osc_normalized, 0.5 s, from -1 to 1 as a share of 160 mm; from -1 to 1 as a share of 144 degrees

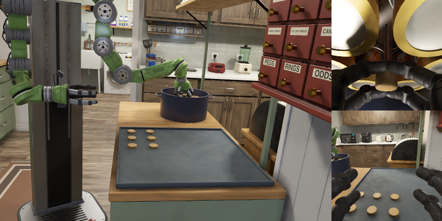R 445 37 233, 31 95 0, 95 -31 0, 81, tips 18 -48 147, 18 48 146, -18 48 146, -18 -49 146. L 187 700 115, -32 48 -81, -84 -55 1, 0, tips 19 5 132, 18 -6 132, -18 -6 132, -18 6 131. Base. Camera 1494 -333 485, -79 55 -27, 55 83 7

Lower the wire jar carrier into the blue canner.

[0.000, -0.004, 0.000, 0.000, 0.000, 0.000, -0.29, 0.000, 0.000, 0.000, 0.000, 0.000, 0.000, 0.000, 0.000, 0.000, 0.000, 0.000, 0.000, -0.016, 0.001, 0.013, 0.000, 0.000, 0.000, 1.00, -0.004, 0.017, 0.013, 0.000, -0.033, 0.024, 0.000, -0.036, 0.025, 0.000, 0.034, 0.026, 0.000, 0.000, 0.000]
